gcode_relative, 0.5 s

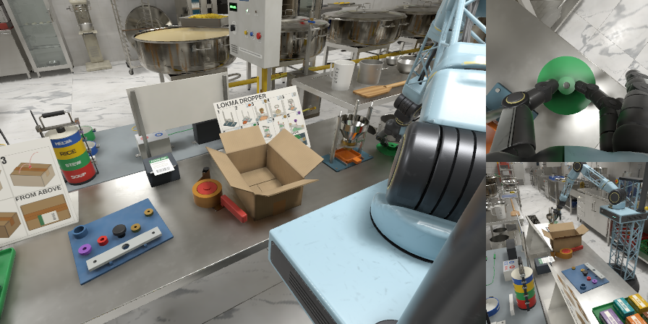R 530 -651 850, 29 -39 -87, -81 -59 0, 28, tips 0 -28 175, 30 110 169, 0 24 177, -30 110 169. Camera -86 406 1470, 74 -37 -56, -46 -89 -3

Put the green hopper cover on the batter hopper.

G91 G1 X-0.5 Y0.5 Z6.1 A0.0 B0.0 C0.0 S12.7
M100 (thumb) 0.0 5.6 -1.6
M100 (index) 0.0 -8.7 5.4
M100 (middle) 0.0 -7.7 -2.4
M100 (ring) 0.0 -6.7 3.8
